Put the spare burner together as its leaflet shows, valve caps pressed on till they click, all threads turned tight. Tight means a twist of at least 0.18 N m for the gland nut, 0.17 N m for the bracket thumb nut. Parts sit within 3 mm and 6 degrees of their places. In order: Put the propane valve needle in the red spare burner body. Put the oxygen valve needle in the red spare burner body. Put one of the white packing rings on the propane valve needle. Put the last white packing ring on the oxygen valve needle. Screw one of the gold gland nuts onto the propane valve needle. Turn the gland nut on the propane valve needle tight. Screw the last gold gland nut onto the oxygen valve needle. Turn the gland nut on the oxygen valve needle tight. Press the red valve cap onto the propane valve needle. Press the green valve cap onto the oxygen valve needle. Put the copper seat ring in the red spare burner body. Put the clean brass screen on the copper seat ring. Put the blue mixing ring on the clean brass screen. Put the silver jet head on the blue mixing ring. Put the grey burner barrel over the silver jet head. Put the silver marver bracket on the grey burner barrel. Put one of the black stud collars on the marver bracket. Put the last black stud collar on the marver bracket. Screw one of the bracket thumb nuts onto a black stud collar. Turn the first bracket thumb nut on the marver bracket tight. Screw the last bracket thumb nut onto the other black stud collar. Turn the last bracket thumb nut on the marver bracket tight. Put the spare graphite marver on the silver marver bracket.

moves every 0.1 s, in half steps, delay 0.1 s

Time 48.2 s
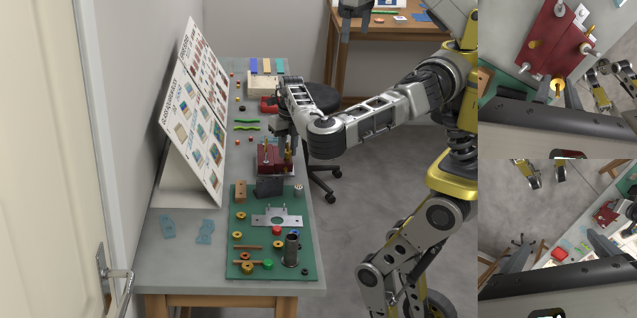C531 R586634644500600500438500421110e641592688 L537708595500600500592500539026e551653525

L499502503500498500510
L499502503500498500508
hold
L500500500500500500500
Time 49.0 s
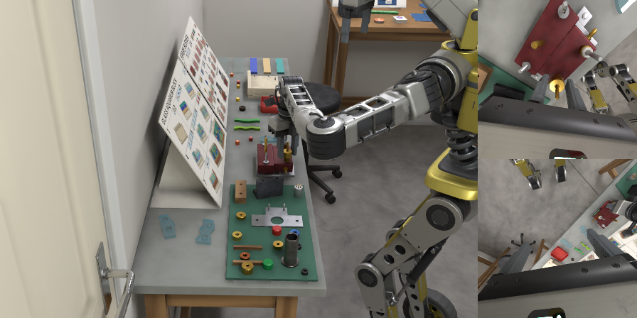C531 R586634644500600500438500421110e642592688 L537708596500600500581500558034e551654525

L500500500500390500500
L500498500500390500500
L500500500500392500500
L500500500500392500500
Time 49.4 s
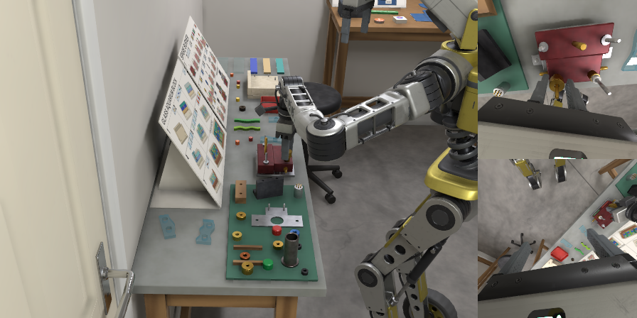C531 R586634644500600500438500421110e642592688 L537708596500600500514500599034e551654525

L500500500500390500500
L500500500500390500500e499498503
L500500500500392500500
L500500500500392500500
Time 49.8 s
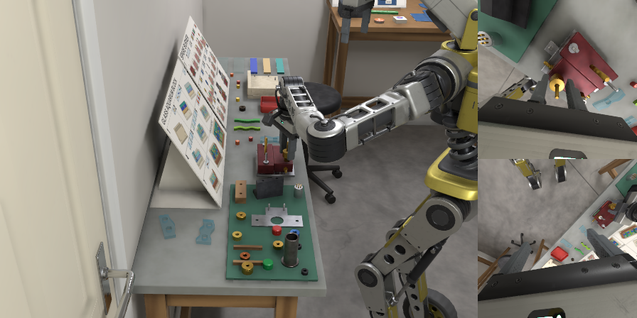C531 R586634644500600500438500421110e642592688 L537708596500600500431499572034e551654525

L500500500499392498500
L500500500499392498500
L500500500500390500500
L500500500500390500500
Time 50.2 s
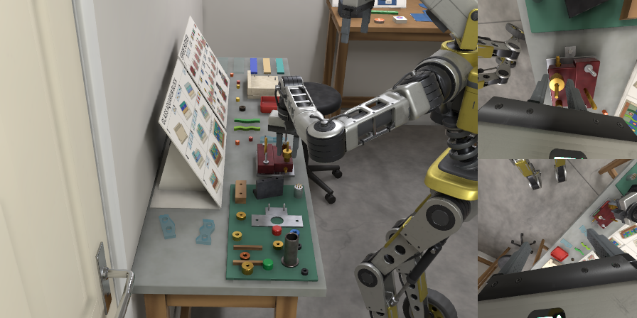C531 R586634644500600500438500421110e642592688 L536708596500600500400500510034e551656525

L502500499500392500500e499496503
L500500500500392500500
L500498500500390500500
L500500500499390498500
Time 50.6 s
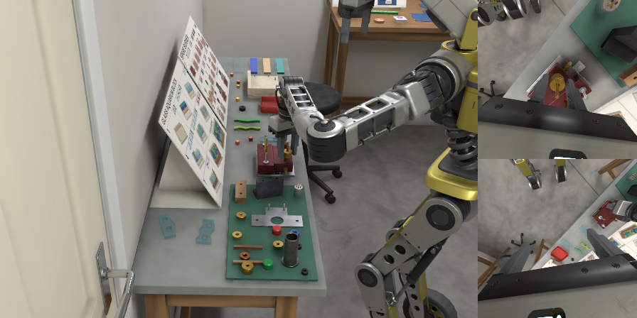C531 R586634644500600500438500421110e642592688 L536708596499600500424500435034e551655525

L500500500500392500500
L500500500500392500500
L500500500500392500500
L500500500500390500500
